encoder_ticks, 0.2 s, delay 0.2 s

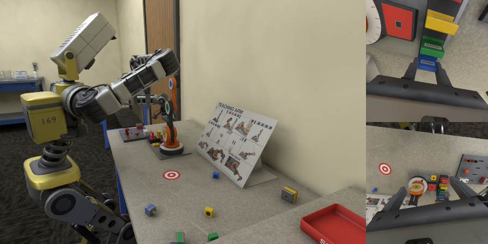R joints 120 20 -95 105 -62 88 -97, 351 -22 1015, 0 0 -100, 0 100 0, 110. L joints 74 9 -77 61 -116 79 -147, 582 25 804, 22 -8 -97, 31 95 0, 41. Torso joints 330. Base. Camera -201 -947 1242, 64 71 -29, 74 -67 -1
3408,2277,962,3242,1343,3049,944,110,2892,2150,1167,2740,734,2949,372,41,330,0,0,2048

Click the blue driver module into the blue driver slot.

3410,2277,963,3241,1345,3050,944,110,2898,2150,1166,2743,738,2954,374,31,329,0,0,2048
